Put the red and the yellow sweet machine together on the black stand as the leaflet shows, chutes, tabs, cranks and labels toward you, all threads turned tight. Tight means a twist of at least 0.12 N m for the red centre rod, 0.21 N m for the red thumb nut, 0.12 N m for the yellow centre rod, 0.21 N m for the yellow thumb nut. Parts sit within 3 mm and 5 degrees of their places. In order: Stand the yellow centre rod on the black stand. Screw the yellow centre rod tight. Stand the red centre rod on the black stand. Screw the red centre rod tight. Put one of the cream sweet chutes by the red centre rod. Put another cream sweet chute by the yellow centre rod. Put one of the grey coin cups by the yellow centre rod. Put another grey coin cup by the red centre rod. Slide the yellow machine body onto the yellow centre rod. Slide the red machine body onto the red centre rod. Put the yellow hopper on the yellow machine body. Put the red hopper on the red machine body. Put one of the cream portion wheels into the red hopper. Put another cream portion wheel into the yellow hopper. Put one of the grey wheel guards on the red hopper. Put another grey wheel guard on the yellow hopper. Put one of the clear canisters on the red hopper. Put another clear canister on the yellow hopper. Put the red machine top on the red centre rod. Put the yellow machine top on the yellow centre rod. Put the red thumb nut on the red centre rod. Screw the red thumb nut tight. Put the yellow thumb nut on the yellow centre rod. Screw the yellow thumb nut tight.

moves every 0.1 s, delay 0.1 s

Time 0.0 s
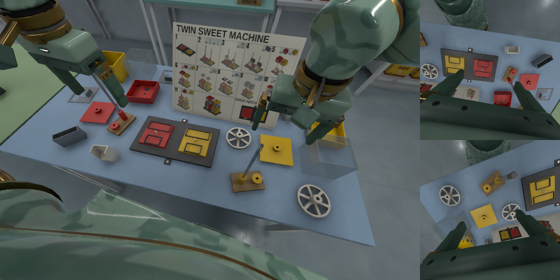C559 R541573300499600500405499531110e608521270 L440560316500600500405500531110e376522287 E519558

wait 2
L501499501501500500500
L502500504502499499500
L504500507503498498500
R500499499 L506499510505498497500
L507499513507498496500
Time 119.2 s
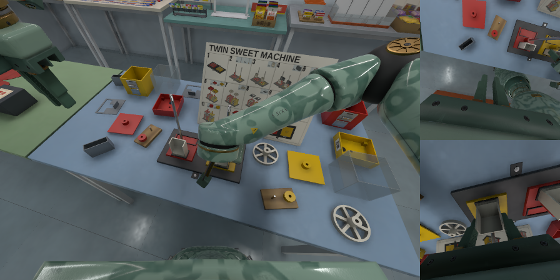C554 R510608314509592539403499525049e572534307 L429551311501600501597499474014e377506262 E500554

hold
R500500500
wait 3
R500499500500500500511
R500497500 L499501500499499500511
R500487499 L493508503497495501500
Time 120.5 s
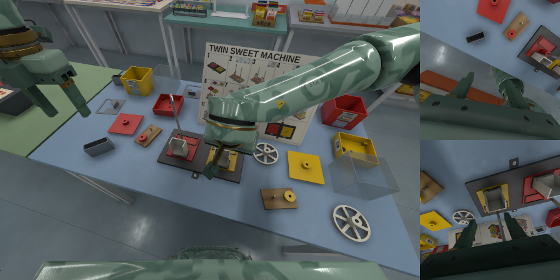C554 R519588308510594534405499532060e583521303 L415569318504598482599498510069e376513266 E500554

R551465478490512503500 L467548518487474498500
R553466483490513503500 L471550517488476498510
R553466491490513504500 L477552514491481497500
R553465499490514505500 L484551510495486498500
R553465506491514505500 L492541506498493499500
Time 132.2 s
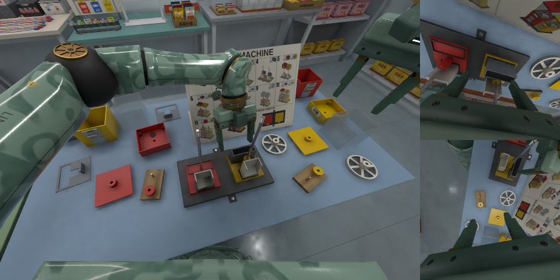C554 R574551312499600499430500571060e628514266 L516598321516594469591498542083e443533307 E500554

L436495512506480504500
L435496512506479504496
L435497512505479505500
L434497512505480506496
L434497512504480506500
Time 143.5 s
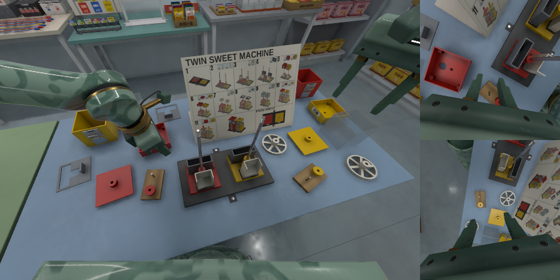C554 R574551312499600499430500571060e628514266 L464596316521596516558501419033e388521284 E500554

L437493523503471498500e468507459
L436493523503472499500
L435494523503472499500
L434494523504471499497
L434494522504471500500
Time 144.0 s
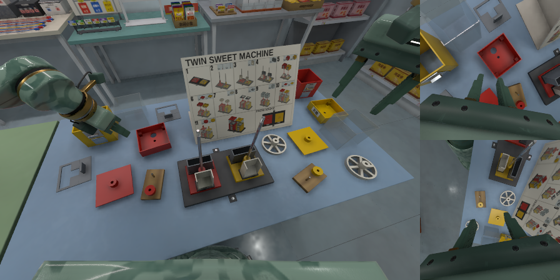C554 R574551312499600499430500571060e628514266 L426592330513594531593499464026e369527259 E500554

L434493523504471500500
L434493523504471501500
L435495522504472501496e497500495
L438501520503473501500
L449507517503478502500
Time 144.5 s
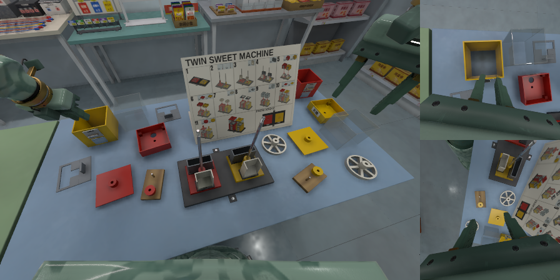C554 R574551312499600499430500571060e628514266 L394589340497592539599499511022e367529253 E500554

L469515510502487502500
L486516505501494501500
L495509501
L499502500
hold
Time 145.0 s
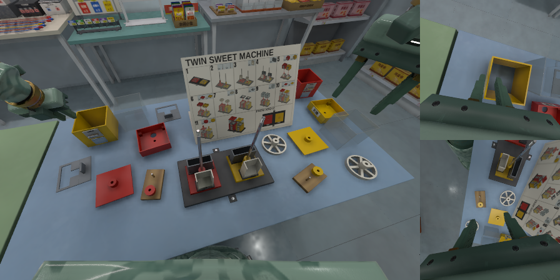C554 R574551312499600499430500571060e628514266 L378595345487591540594499533022e367530255 E500554

hold
L499509500
L499519501501500501500
L499524501
L500523500
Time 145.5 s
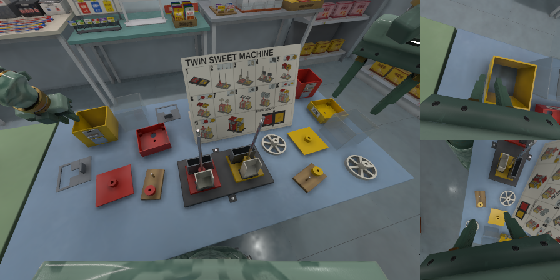C554 R574551312499600499430500571060e628514266 L378600345486590540594500533022e368531256 E500554

L501518500
L500513500
L500507499
hold
L500499499
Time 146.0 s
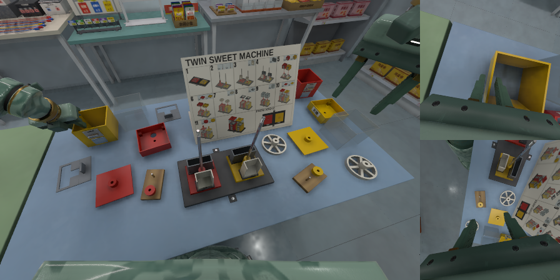C554 R574551312499600499430500571060e628514266 L378608346486590540594500533022e368533258 E500554

L500499500500500500478
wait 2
L500500499
hold
L500500499500500500500
hold
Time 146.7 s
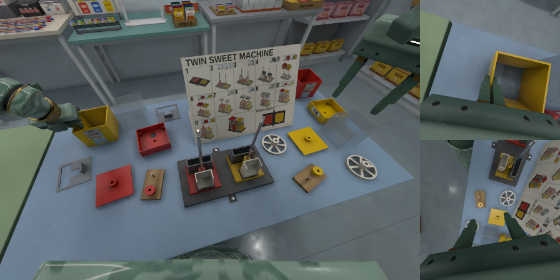C554 R574551312499600499430500571060e628514266 L378608346486590541594499533004e368534258 E500554

hold
L500489499
L500476499
L500461500
L500451499
L500447499
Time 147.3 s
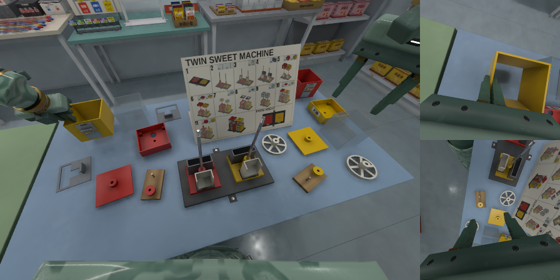C554 R574551312499600499430500571060e628514266 L378596345486590540594500533004e367532255 E500554

L501450500
L501461500
L500473500
L500486500
hold
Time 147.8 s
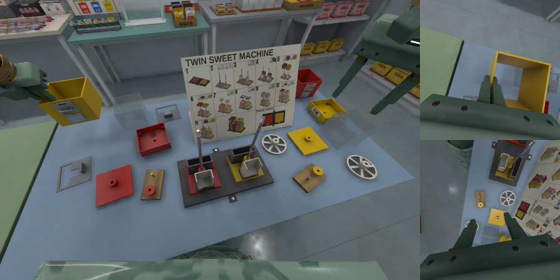C554 R574551312499600499430500571060e628514266 L378576345486590540594499533004e367527253 E500554

hold
L500498499
L500498499 B499495506
B498485516
L502498499 B496475527
B495466537
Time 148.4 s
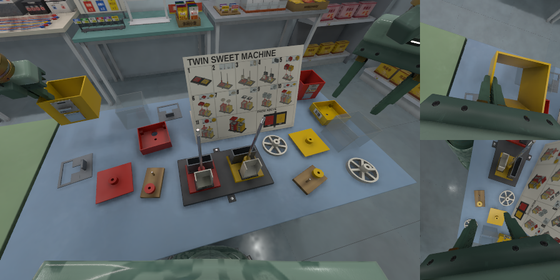C554 R574551312499600499430500571060e628514266 L378576345486591540594499533004e367527253 E500554

B494458546
B494452552
B494449555
B494449556
B494450555
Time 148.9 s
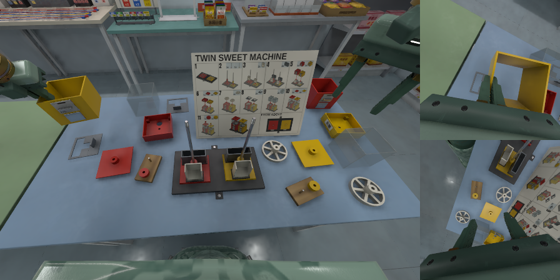C554 R574551312499600499430500571060e626514264 L378575345486590540594499533004e365527256 E500554

B494453551
B494459544
B495468535
B496477525
B498487514
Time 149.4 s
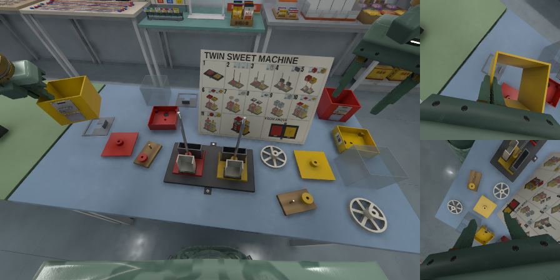C554 R574551312499600499430500571060e627514265 L378575345486590541594500533004e366527254 E500554

hold
hold
hold
hold
hold
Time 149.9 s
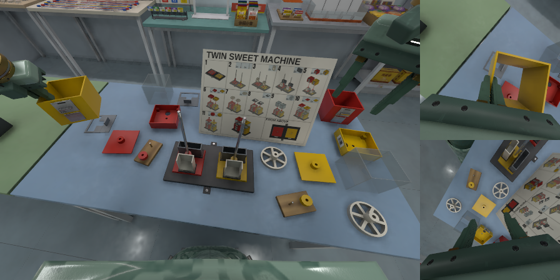C554 R574551312499600499430500571060e628514266 L378576345486590540594499533004e367527253 E500554

hold
hold
L500486499
L500470499
L501454499
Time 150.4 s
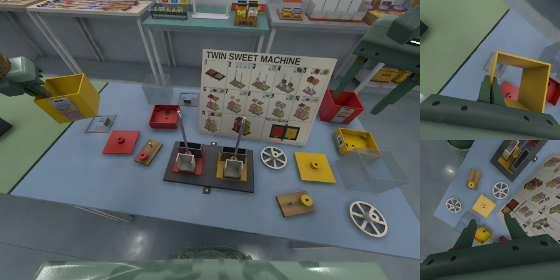C554 R574551312499600499430500571060e628514266 L378572345486590540594499533004e367527253 E500554

L504444498
L516442495500501500500
L531448492500503500500
L547464488500505500500e508478506
L559481484500506500500
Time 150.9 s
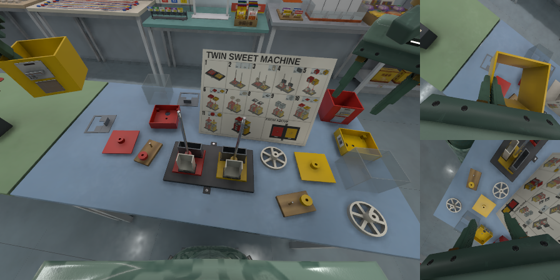C554 R574551312499600499430500571060e628514266 L388545342488590541595499530004e370518255 E500554

L563491482500506500500
L565495482500507499500
L565497483500507499500
L565497483499507499500
L565497482499507499500
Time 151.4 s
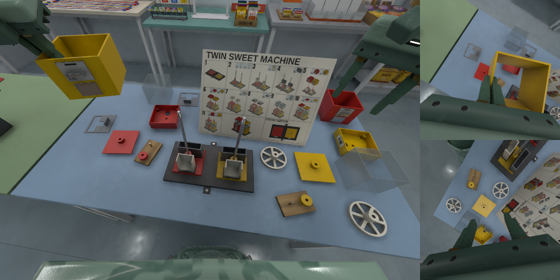C554 R574551312499600499430500571060e628514266 L422541334492590542598500518004e375510261 E500554

L565497482500507499500e525479523
L564496483500507499500
L565496483500507499500
L565497482499507499500
L565497483499507499500
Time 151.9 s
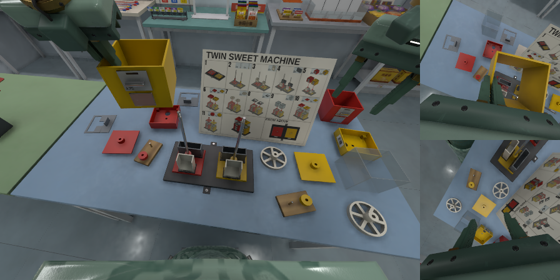C554 R574551312499600499430500571060e628514266 L458539325498591542600500505004e390499275 E500554

L565496483500507499500
L565497483500507499500
L565500483500507499500
L563506483500507499500
L553524486500506499500
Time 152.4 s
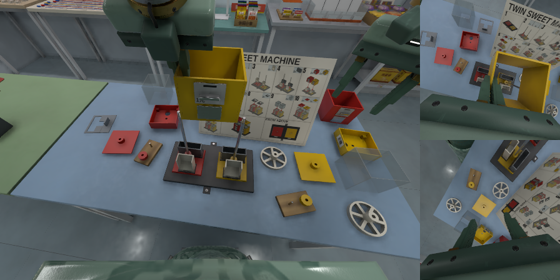C554 R574552312499600499430500571060e628514266 L496539315503591542600500492004e422491290 E500554

L539543490500505498500
L522557494
L508563497
L502562498
L501557498
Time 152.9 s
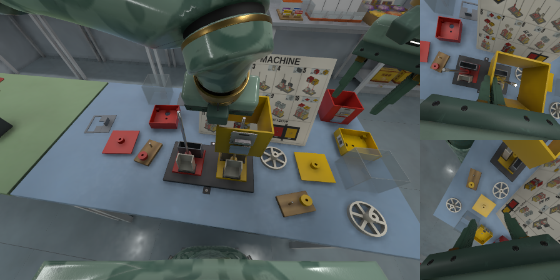C554 R574551312499600499430500571060e628514266 L507565313506591541599499488004e433501299 E500554

L500544498
L500531498
L500516499
L500504499
hold
